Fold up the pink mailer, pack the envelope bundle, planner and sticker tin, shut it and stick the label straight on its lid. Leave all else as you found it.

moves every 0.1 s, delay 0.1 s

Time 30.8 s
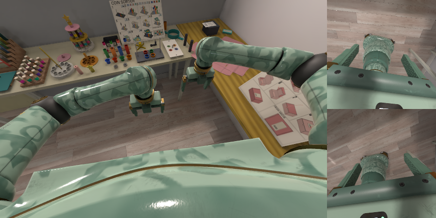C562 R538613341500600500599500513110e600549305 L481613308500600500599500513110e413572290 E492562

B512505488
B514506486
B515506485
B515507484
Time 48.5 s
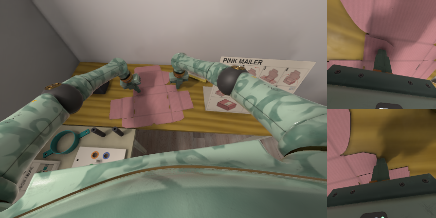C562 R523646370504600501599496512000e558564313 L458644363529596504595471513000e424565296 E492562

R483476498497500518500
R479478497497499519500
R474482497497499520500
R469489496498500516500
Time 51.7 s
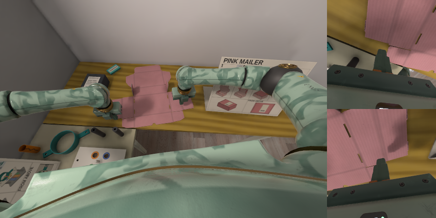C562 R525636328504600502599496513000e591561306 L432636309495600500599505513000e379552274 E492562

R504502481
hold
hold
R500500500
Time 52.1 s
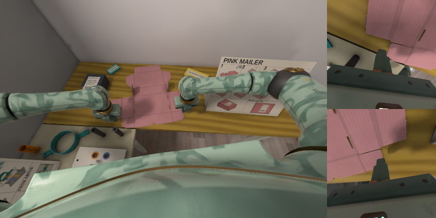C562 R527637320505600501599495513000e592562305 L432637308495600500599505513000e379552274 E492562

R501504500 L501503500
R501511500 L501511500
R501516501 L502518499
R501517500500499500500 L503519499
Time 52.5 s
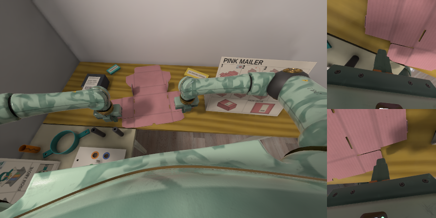C562 R527640320505600501599495513000e592564304 L432640308495600499599505514000e380554275 E492562

R502516501 L502517500e506507504
R502517500e496505499 L501513500
R501513501500500500500e496503500 L503508500
R500507500 L510502501
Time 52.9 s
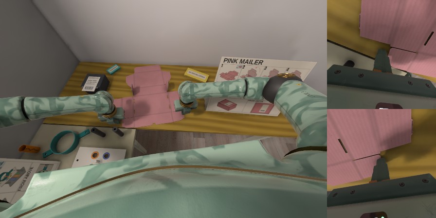C562 R528646321505600501599495514000e590566304 L433646309495600499599505513000e382557276 E492562

L512500502
L510498503
L508493502500500497500
R500507500 L509484502501500492500
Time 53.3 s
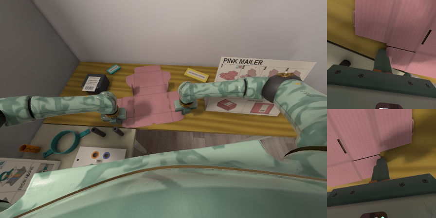C562 R528646321506600501599494513000e591566304 L436646309494600499599506513000e384557278 E492562

L512478502502500486500
L516475503503500482500
L521477504503500480500
L526481504503500480500
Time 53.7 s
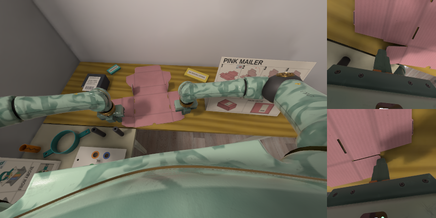C562 R528646321506600501599494514000e591566305 L439637310511599502598488514000e377553272 E492562

L530487505502500484500
L531493506
L533498506
L532504505
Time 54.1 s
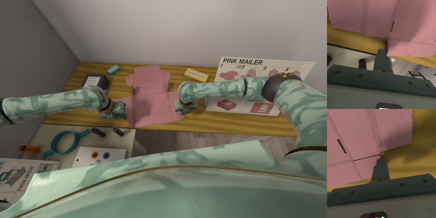C562 R528646321505600501599495514000e591566304 L451633311528596504595471513000e380555274 E492562

L529510505
L525516504
R501504500 L520520503
R503498500 L515522502
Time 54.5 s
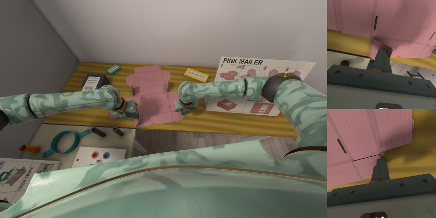C562 R528646321505600501599495514000e591565304 L462638313528596504595471513000e388561280 E492562

R509496501 L509520502
R517499502 L504516501
R516503501 L501510499
R508507501
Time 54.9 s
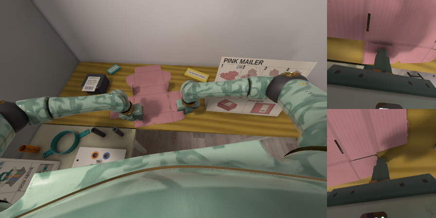C562 R532646321505600501599495514000e595564302 L466644313529596504595471513000e391564280 E492562

R497507501
R487503499
R483502498500500500500
R485501498
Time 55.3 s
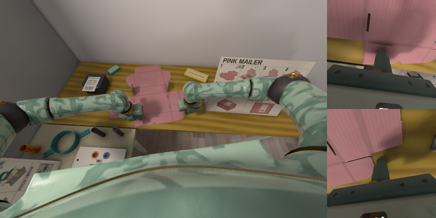C562 R531647321506600500599494514000e592565304 L465644314528596505595471513000e390564280 E492562

R492495500500500503500
R491487499499500509500
R488479499498500514500
R484475498497500518500
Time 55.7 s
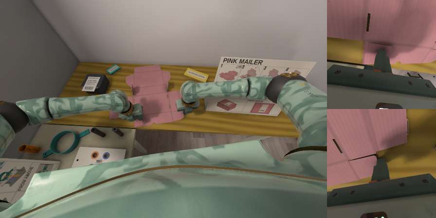C562 R529644321501600500599499514000e596564302 L465644313528596505595472513000e390564280 E492562

R479476497497500520500
R474481496497500520500
R468488495498500516500
R466494496
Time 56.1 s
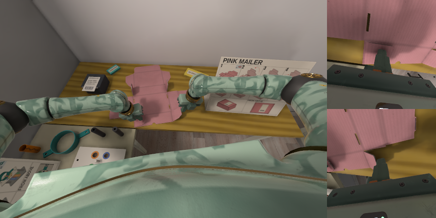C562 R522635320476597496596525513000e601563299 L465644313528596505595472513000e390564280 E492562

R466498496
R468504496
R471510496
R475516496
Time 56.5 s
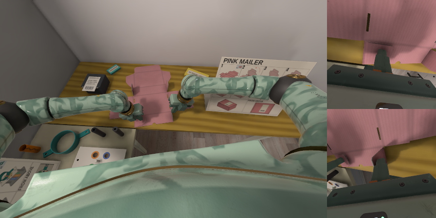C562 R509635318472596496595528513000e591567303 L466644313528596505595471513000e391564280 E492562

R480520497
R485522497
R491518499 L499499499500500501500
R496512499 L496487498499500505500
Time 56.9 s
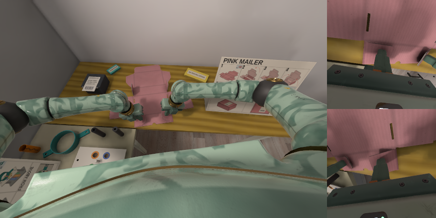C562 R501643317472596496595529513000e584572303 L465644313528596504595471513000e391564280 E492562

R502500501500500498500 L490476498498500509500
R507487501501500494500 L483472497498501513500
R512477502502500490500 L475477497498501515500
R518474503502500487500 L471483496497500516500e500475510
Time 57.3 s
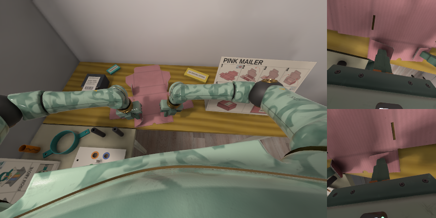C562 R502641317477597497596523513000e583569305 L460636312514599503598485513000e390556284 E492562

R524479503502500485500 L466489498498500513500
R528484504502500485500 L461495503499500506500
R531490507501500488500 L458500510499500500500
R534495514 L459502518500500498500
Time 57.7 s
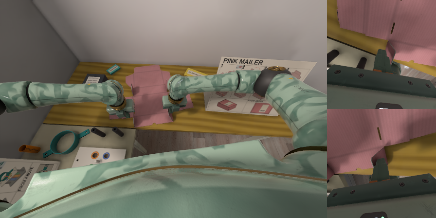C562 R512633318496600499599504514000e584561309 L446632313501600501599499514000e384550281 E492562

R534500521500500500500 L464504524501500498500
R529503527500500502500 L467505529500500498500
R522504531500500502500 L468506531500500498500
R517505536500500502500 L467507531501500498500
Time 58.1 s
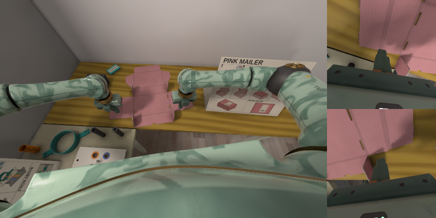C562 R524634328497600499599503514000e592559306 L431634323505600500599495513000e381550277 E492562

R516506539500500502500 L474505524501500498500
R515507539500500503500 L487502512
R512505531
R506502515
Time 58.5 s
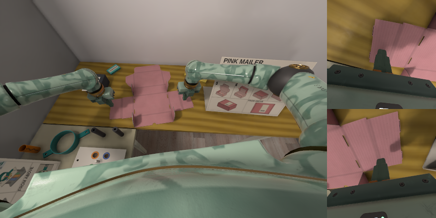C562 R531636343494600499599507514000e592560306 L422636331507600501599493513000e381551277 E492562

hold
hold
hold
R500507500500500500540 L500508500500499500540
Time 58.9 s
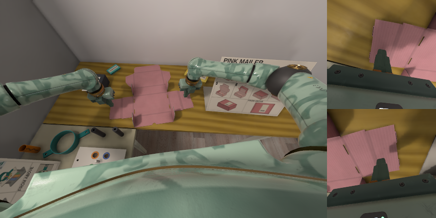C562 R532637346493600499599507514000e592560306 L423636331507600501599493513000e381551277 E492562

R500514501500500500540 L500517500500499500540
R499518501500500500540 L500521499500499500540
R499517501500500500540 L500519500501499500530
R500517501500500500530 L500516499
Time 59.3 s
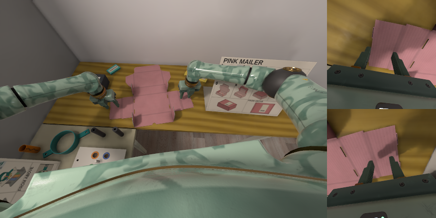C562 R531642346493600499599507514054e589563306 L423642331507600501599493515069e383555277 E492562

R500515501 L501511500
R500509500 L507505501
R500507500500499501500 L513502502
L515500502
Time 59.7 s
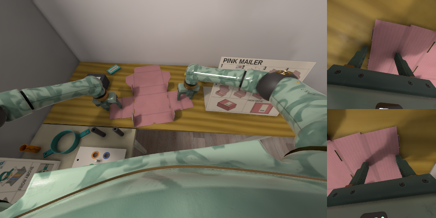C562 R532646347495600499599506514070e588565306 L423646332506600502599494515071e385557279 E492562

L511498502
R499506499500500502500 L509491502500500496500
L509482502501500493500
L511476502502500488500
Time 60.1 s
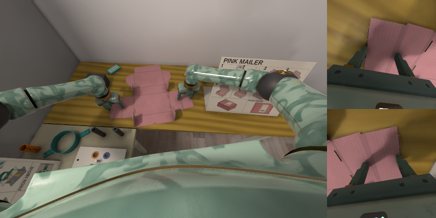C562 R532646347496600500599504514070e588565306 L426644332507600501599493515072e384556278 E492562

L514474502502500485500
L518475503502500485500
L523477504502500486500
L529482505502500486500
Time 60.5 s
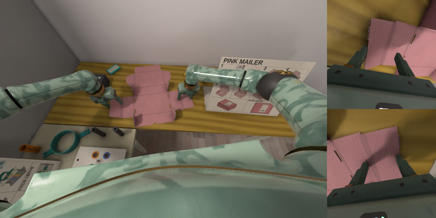C562 R532646347496600500599504514071e588565306 L429634333523597504596477515072e380553275 E492562

R497506498 L532489505502500486500e502502502
L533497505502500486500
L532505505502501487500
L529514504501501490500
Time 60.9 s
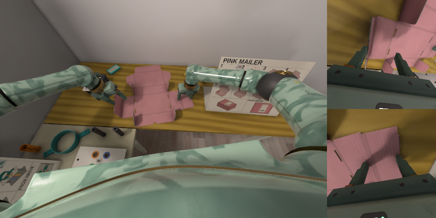C562 R532646348495600500599505514070e587565307 L439627335537593507592462514069e380553276 E492562

L521521503500501496500
L494522499499500506500
L466520495497500514500
L458513495498500517500
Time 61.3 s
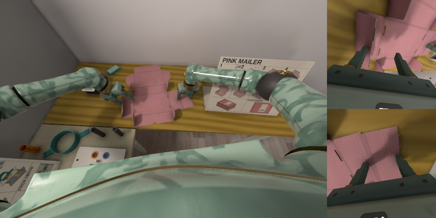C562 R532646347496600500599504514070e588565306 L442632334535593505592464514070e382554277 E492562

R498505498 L460520493497500519500
R500500499 L473528496497500520500
R503495499 L487530499497500520500
R511496501 L496523500498500516500
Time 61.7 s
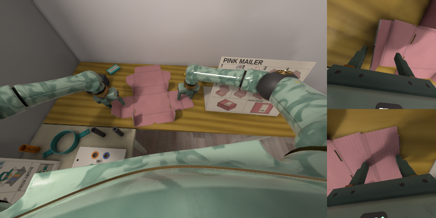C562 R532645347495600499599505514070e589564305 L429642332509600501598491515070e386555280 E492562

R518500502 L500513500499500512500
R513506500 L500506499499500507500
R502508500
R490505500
